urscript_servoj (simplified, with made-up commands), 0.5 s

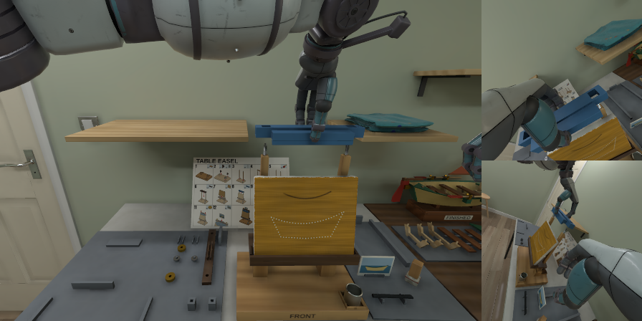R joints 87 77 -24 92 116 -87 -38, 646 -511 1206, 11 17 -98, 55 81 21, 34, tips 21 31 153, 33 85 154, 9 86 154. L joints 152 12 -93 87 84 -86 77, 745 -160 1282, 2 0 -100, -100 -2 -2, 49, tips 21 -25 153, 33 -94 154, 10 -94 154. Torso joints 398. Base. Head 0 20. Camera 242 0 1389, 94 0 -34, 0 -100 0
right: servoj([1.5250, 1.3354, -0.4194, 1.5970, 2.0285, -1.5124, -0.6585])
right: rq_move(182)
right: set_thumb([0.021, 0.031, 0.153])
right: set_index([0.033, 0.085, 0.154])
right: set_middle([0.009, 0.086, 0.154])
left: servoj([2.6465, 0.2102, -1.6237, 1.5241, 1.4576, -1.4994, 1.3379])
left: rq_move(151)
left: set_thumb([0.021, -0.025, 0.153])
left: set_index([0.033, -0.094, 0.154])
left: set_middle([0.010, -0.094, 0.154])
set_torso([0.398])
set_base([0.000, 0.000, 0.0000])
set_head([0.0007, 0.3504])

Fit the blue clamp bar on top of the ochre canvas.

right: servoj([1.5245, 1.3362, -0.4193, 1.5981, 2.0288, -1.5119, -0.6582])
right: set_index([0.033, 0.084, 0.154])
left: servoj([2.6208, 0.2203, -1.6514, 1.5741, 1.4255, -1.4709, 1.3832])
left: rq_move(182)
left: set_thumb([0.024, -0.059, 0.143])
left: set_index([0.032, -0.076, 0.151])
left: set_middle([0.008, -0.077, 0.149])
set_head([-0.0017, 0.3513])
